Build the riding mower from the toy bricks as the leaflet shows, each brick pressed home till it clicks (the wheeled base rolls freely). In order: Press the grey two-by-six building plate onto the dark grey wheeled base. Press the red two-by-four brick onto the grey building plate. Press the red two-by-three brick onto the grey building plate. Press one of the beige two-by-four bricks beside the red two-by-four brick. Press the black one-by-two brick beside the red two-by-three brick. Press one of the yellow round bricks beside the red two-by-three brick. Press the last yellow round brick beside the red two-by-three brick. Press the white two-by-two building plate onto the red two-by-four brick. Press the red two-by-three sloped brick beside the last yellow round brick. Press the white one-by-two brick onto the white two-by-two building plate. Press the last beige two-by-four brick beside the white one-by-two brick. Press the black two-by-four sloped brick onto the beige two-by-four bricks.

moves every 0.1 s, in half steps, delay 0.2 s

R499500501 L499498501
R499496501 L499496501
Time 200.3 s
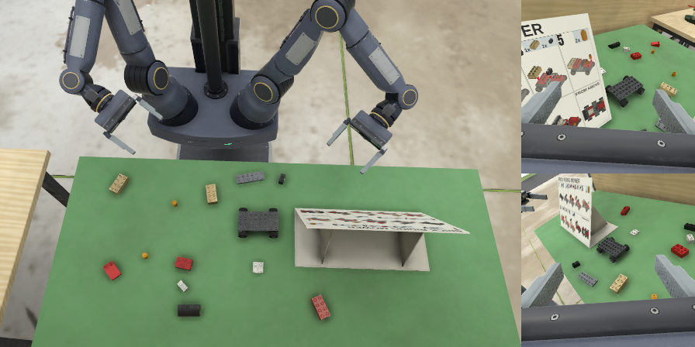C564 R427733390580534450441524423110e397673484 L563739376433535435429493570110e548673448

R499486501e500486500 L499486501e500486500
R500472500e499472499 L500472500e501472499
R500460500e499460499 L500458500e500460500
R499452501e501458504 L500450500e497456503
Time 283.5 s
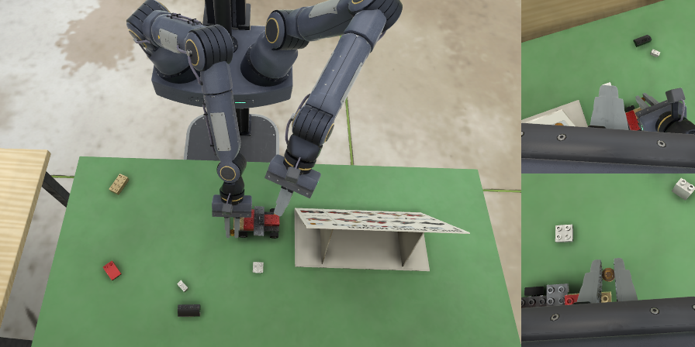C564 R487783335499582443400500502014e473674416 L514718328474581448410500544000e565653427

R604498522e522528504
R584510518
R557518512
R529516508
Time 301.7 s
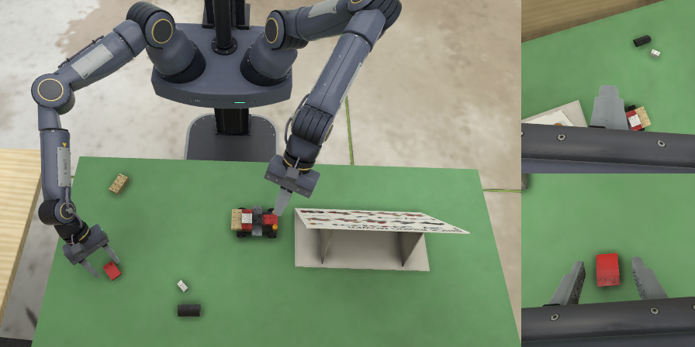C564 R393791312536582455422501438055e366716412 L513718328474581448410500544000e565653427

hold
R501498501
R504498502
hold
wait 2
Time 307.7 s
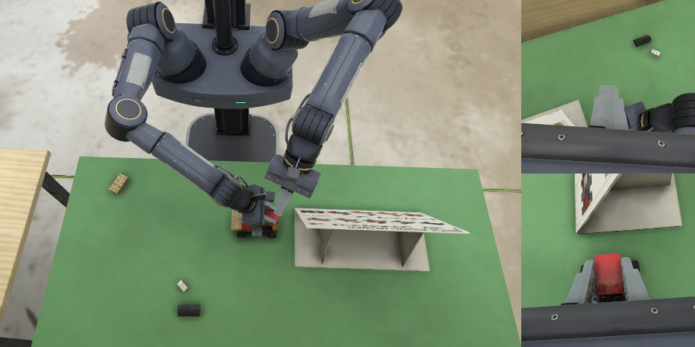C564 R515783350558582499498500400030e418709389 L514718328474581448410500544000e565653427

R500508503
R499518501500498500500
R497516503
R497506503
R497500503
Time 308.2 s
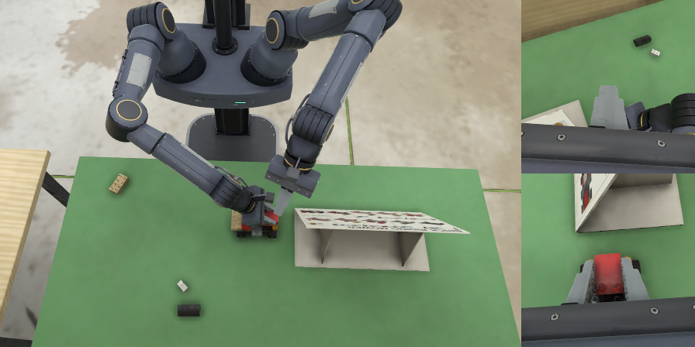C564 R515785350557582499499500400030e418710389 L514718328474581448410500544000e565653427

R499500501
R499502501
R499502501
R499502501
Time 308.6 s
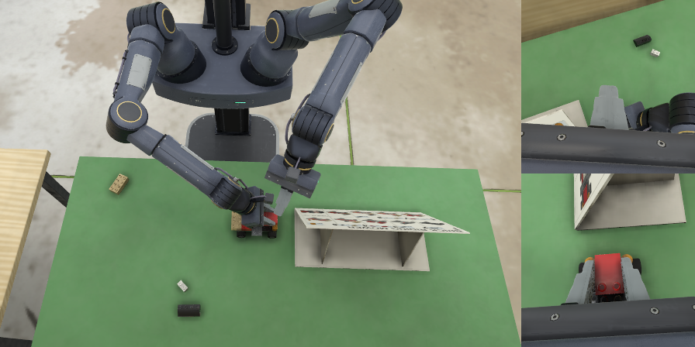C564 R515787350558582499499500400030e418711389 L514718328474581448410500544000e565653427

hold
hold
hold
R497508503500500503500
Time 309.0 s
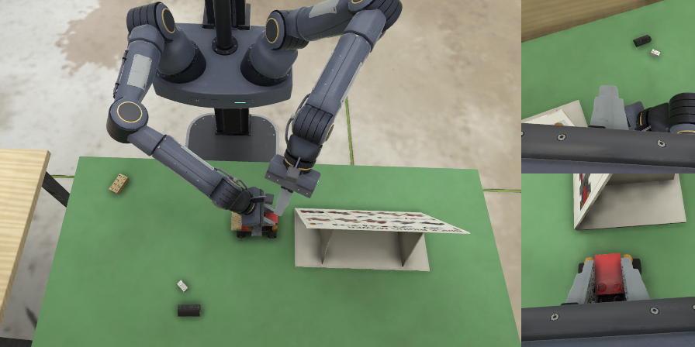C564 R515787350558582499499500400030e418712389 L514718328474581448410500544000e565653427

R497516503
R494522503500500503500
R494526503501500504500
hold
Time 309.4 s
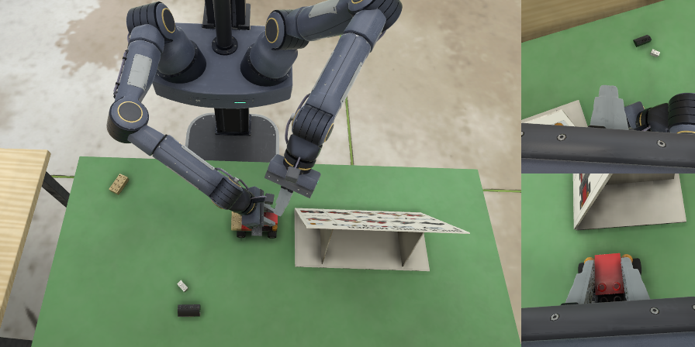C564 R515787350557582499499500400030e419712388 L514718328474581448410500544000e565653427

hold
R497514503500500503500
R497508503
R500506503
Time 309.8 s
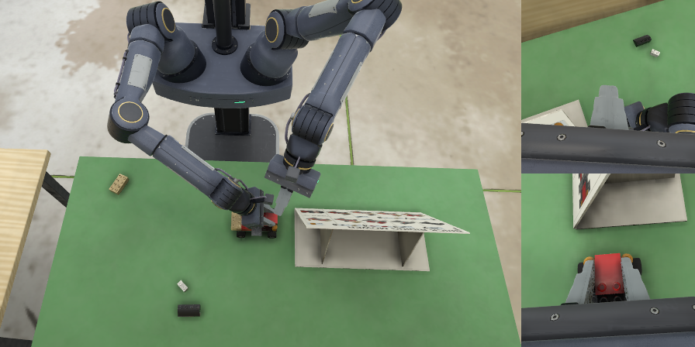C564 R515788350557582499499500400030e419712388 L514718328474581448410500544000e565653426

hold
hold
R497506503
R497506503500500500500
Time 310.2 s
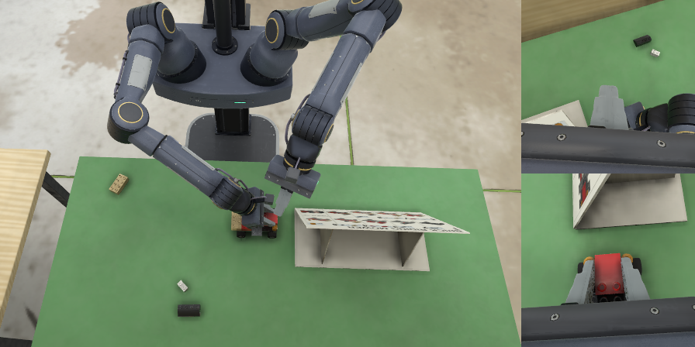C564 R515788350557582499499500400030e419712388 L514718328474581448410500544000e565653427

R497502503
R499498501500500500512
hold
hold
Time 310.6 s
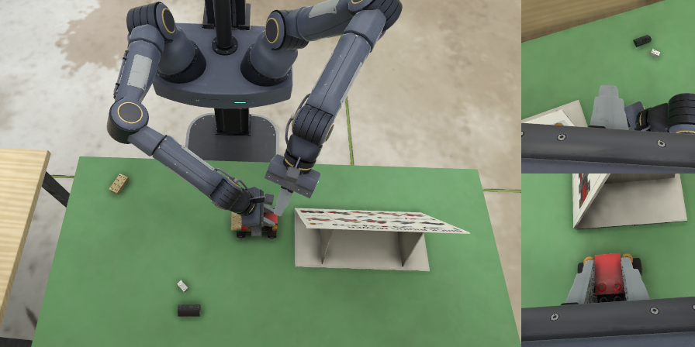C564 R515788350557582499499500400030e418712389 L514718328474581448410500544000e565653427

R500498503
hold
hold
hold
R499468501500502500500
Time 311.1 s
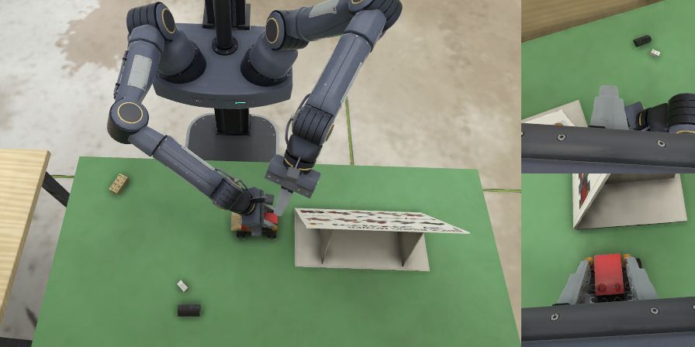C564 R515788350557582499499500400042e419712388 L514718328474581448410500544000e565653427

R496436498500504500500
R486406491500512500500
R472404482500520500500
R448412464501524499500
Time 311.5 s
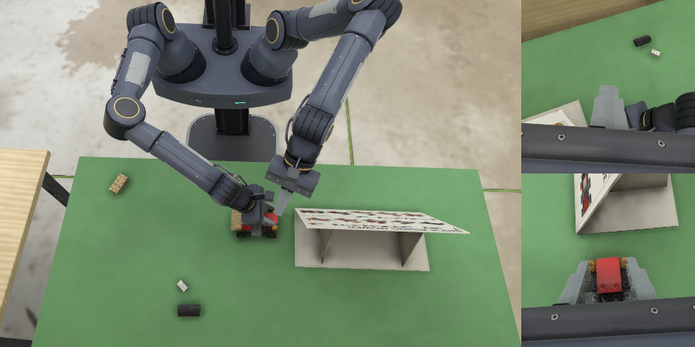C564 R515779349557582498497500400042e417708389 L514718328474581448410500544000e565653427

R427436450501526499500
R412468440501526499500e454476512
R408492435500524500497
R407510434500524500500
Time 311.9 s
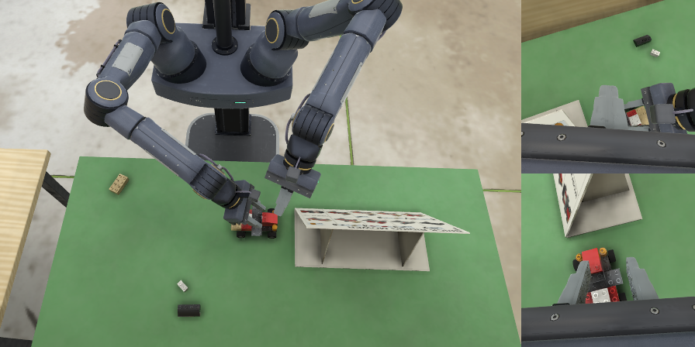C564 R503763341556582488479501402042e410696391 L514718328474581448410500544000e565653427

R407520436500524500500
R407524436500524500500
R408524438500524500500
R408526438500526500500
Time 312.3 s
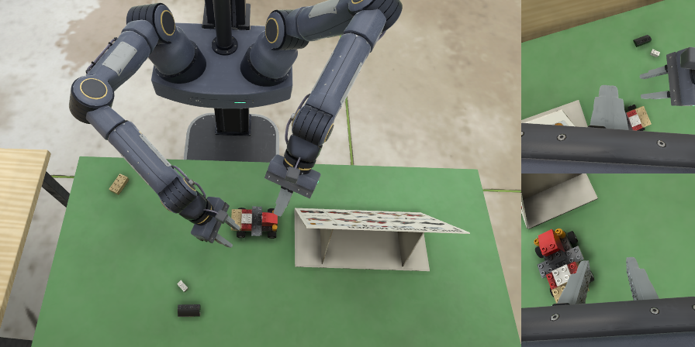C564 R483766326554582479462501407040e401696393 L514718328474581448410500544000e565653427

R408528438497526500500
R409534437497524500500
R412542440499524501500
R419554444499524501500
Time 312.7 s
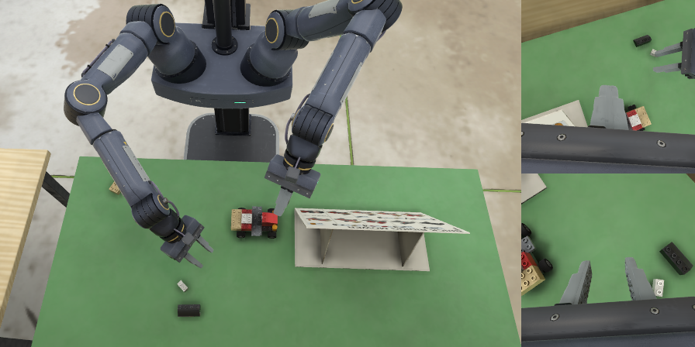C564 R464772313549581469446501416039e395701394 L514718328474581448410500544000e565653427

R433564453497524500500
R455570471497520500500
R478562488497516500500
R494536497
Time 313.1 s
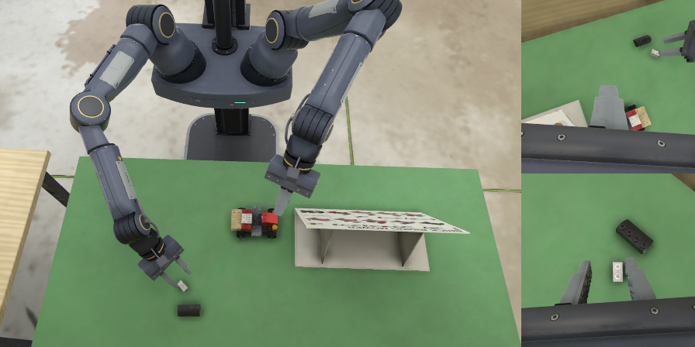C564 R449784301544581461433501426039e394711394 L513718328474581448410500544000e565653427

R499510501500504500500
hold
hold
R501498501
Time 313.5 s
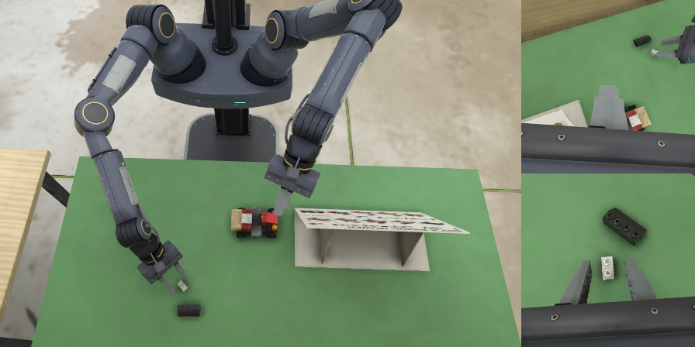C564 R447791300541581458429500430039e395717393 L513718328474581448410500544000e565652427

hold
R503508500
R507522496
R510532496499498501500
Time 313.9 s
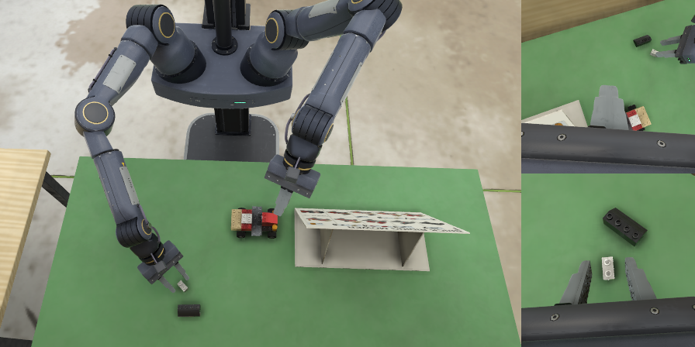C564 R447791300541581458429500430039e395717393 L513718328474581448410500544000e565653427

R507532499
R503528500
R500522503
R500514503
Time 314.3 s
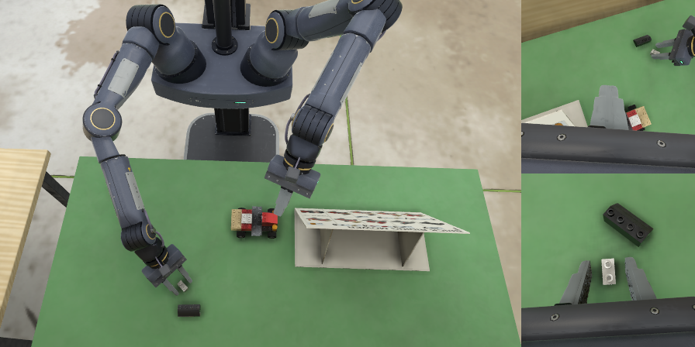C564 R449798299541581458429499429039e399722393 L514718328474581448410500544000e565653427

hold
R500500503
hold
R500498503500500500460
R500498503
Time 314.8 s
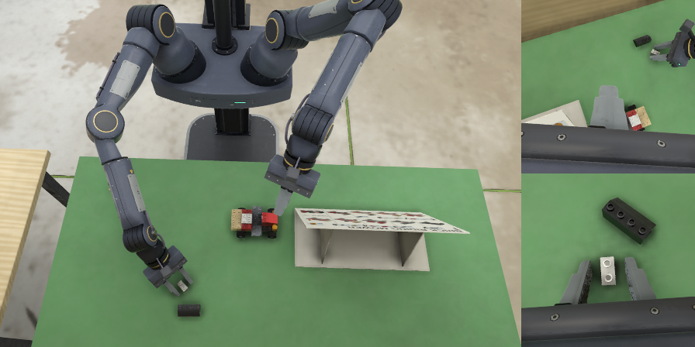C564 R449800299541581458429499429039e400724393 L513718328474581448410500544000e565652427

hold
hold
hold
hold
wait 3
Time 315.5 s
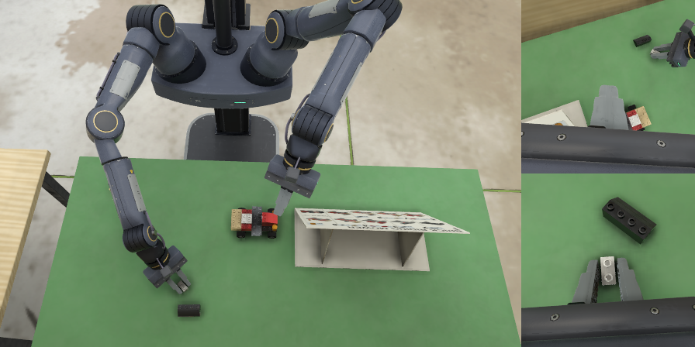C564 R449800299541581458429499429021e400724393 L513718328474581448410500544000e565653427

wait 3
R505474509500502500500e494476497
R516450518500504500500e486444499
R534440534500516500500e490408498 Le497502494
R551446553500526500500e513378499
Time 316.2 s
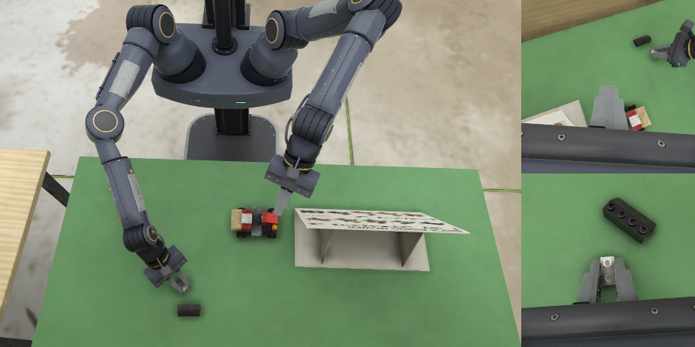C564 R449800299541581458429500430014e399723393 L513718328474581448410500544000e565653427

R562458568500532500500e557360497
R565466574501534499500
R563476572501534499500
R558480569501534501500
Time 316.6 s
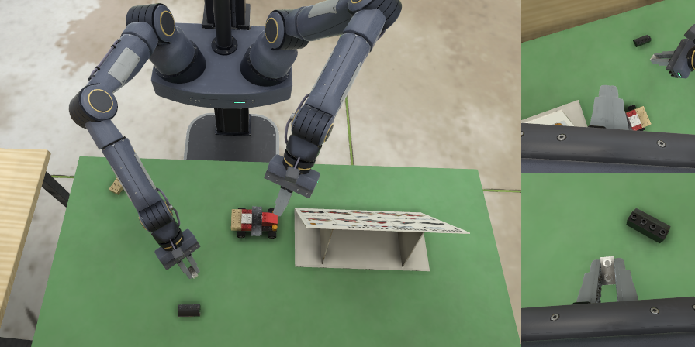C564 R459788309534581451419499442014e402698392 L513718328474581448410500544000e565652427

R557482568501532501500
R554480565501532501500
R554482565500532500500
R558480569500534500500
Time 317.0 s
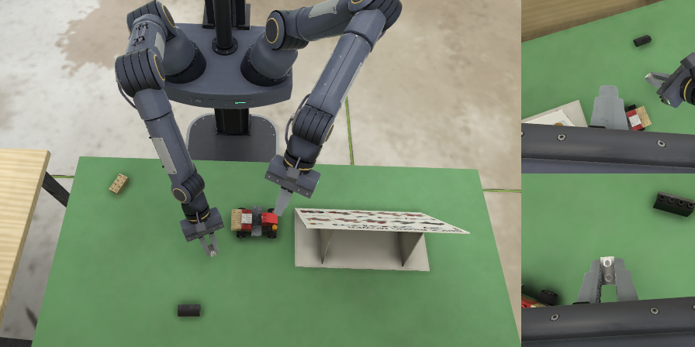C564 R472784324522581446407500462014e439674399 L514718328474581448410500544000e565653427

R562482573499536501500
R563488575499536501500
R555500566500528500500e576508571
R542512551500518500500e546512542
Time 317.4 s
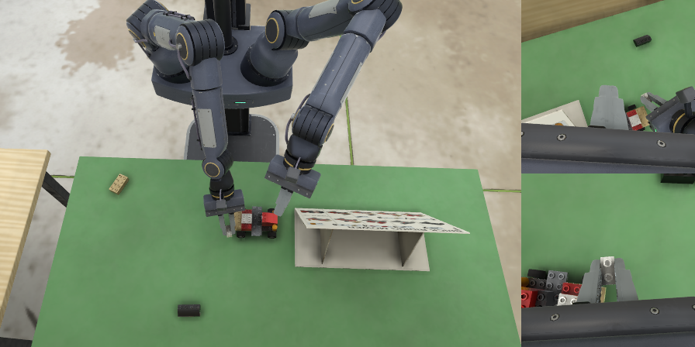C564 R483780337509581442401500486014e471670418 L514718328474581448410500544000e565653427

R521516529500510500500e526514520
R511508515e512510508
Re500502500
hold
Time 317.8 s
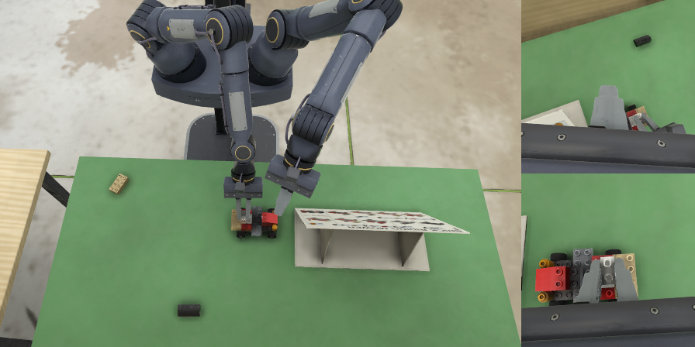C564 R492782348500581441400500500014e484672429 L514718328474581448410500544000e565652426

hold
R497502503
R494506503500502500500
R494510503
